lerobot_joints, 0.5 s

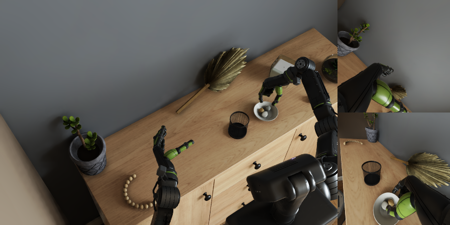R joints 48 48 -16 49 86 -93 -46, 513 -432 893, -23 31 -92, 79 62 1, 22, tips 15 21 124, 15 72 125, 6 44 74, -10 40 66, -21 39 60. L joints 25 26 -11 144 33 -68 116, 440 81 1163, 37 -93 3, -91 -36 18, 96, tips 15 12 123, 21 -106 124, 4 -106 125, -13 -107 122, -28 -104 102. Torso joints 410. Camera -197 469 2373, 50 -28 -82, -53 -85 -3
{"right_j1.pos": 48.1, "right_j2.pos": 47.9, "right_j3.pos": -15.5, "right_j4.pos": 49.3, "right_j5.pos": 86.1, "right_j6.pos": -93.3, "right_j7.pos": -46.3, "right_grip.pos": 23, "right_thumb_x.pos": 14.7, "right_thumb_y.pos": 21.1, "right_thumb_z.pos": 124.4, "right_index_x.pos": 15.2, "right_index_y.pos": 72.3, "right_index_z.pos": 125.4, "right_middle_x.pos": 5.9, "right_middle_y.pos": 44.0, "right_middle_z.pos": 74.1, "right_ring_x.pos": -9.8, "right_ring_y.pos": 40.0, "right_ring_z.pos": 66.2, "right_little_x.pos": -21.4, "right_little_y.pos": 38.8, "right_little_z.pos": 59.9, "left_j1.pos": 24.7, "left_j2.pos": 26.1, "left_j3.pos": -11.0, "left_j4.pos": 144.0, "left_j5.pos": 33.2, "left_j6.pos": -68.3, "left_j7.pos": 115.9, "left_grip.pos": 100, "left_thumb_x.pos": 15.0, "left_thumb_y.pos": 12.0, "left_thumb_z.pos": 123.1, "left_index_x.pos": 21.1, "left_index_y.pos": -105.6, "left_index_z.pos": 124.2, "left_middle_x.pos": 4.0, "left_middle_y.pos": -106.2, "left_middle_z.pos": 125.3, "left_ring_x.pos": -12.6, "left_ring_y.pos": -106.9, "left_ring_z.pos": 121.5, "left_little_x.pos": -28.2, "left_little_y.pos": -104.4, "left_little_z.pos": 102.2, "t1.pos": 410.2}

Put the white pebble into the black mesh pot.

{"right_j1.pos": 49.5, "right_j2.pos": 46.7, "right_j3.pos": -16.8, "right_j4.pos": 46.0, "right_j5.pos": 85.2, "right_j6.pos": -94.2, "right_j7.pos": -50.7, "right_grip.pos": 23, "right_thumb_x.pos": 14.5, "right_thumb_y.pos": 20.9, "right_thumb_z.pos": 124.5, "right_index_x.pos": 14.9, "right_index_y.pos": 72.5, "right_index_z.pos": 125.4, "right_middle_x.pos": 5.8, "right_middle_y.pos": 44.0, "right_middle_z.pos": 74.2, "right_ring_x.pos": -10.1, "right_ring_y.pos": 40.1, "right_ring_z.pos": 66.1, "right_little_x.pos": -20.5, "right_little_y.pos": 38.8, "right_little_z.pos": 59.1, "left_j1.pos": 24.7, "left_j2.pos": 26.1, "left_j3.pos": -11.0, "left_j4.pos": 143.9, "left_j5.pos": 33.2, "left_j6.pos": -68.2, "left_j7.pos": 115.8, "left_grip.pos": 100, "left_thumb_x.pos": 15.0, "left_thumb_y.pos": 11.9, "left_thumb_z.pos": 123.1, "left_index_x.pos": 21.1, "left_index_y.pos": -105.6, "left_index_z.pos": 124.2, "left_middle_x.pos": 4.0, "left_middle_y.pos": -106.2, "left_middle_z.pos": 125.3, "left_ring_x.pos": -12.6, "left_ring_y.pos": -106.9, "left_ring_z.pos": 121.5, "left_little_x.pos": -28.2, "left_little_y.pos": -104.4, "left_little_z.pos": 102.2, "t1.pos": 410.2}
